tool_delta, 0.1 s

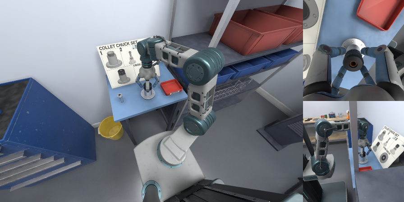R -26 507 494, 0 100 0, 3 0 -100, 66, tips 0 -43 157, 42 0 157, 0 42 158, -43 0 157. Camera 604, 0 81 58, 100 0 0

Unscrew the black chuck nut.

R500500500500500561499t500500500i501500500m500501500r500500500
